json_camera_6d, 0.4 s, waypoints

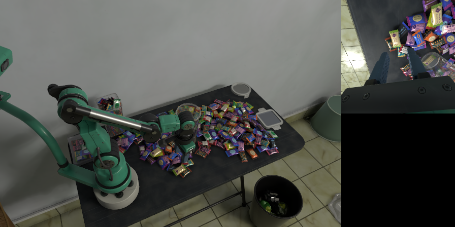R 34 133 828, -4 64 77, -54 -66 52, 31. Camera 795, -1 -69 -72
{"arm": {"position": [0.034, 0.133, 0.828], "rotation": [-0.844, 0.388, -0.371, -0.535, -0.665, 0.521], "gripper": 0.031}}

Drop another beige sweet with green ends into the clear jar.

{"arm": {"position": [0.030, 0.157, 0.840], "rotation": [-0.840, 0.395, -0.373, -0.541, -0.671, 0.507], "gripper": 0.031}}
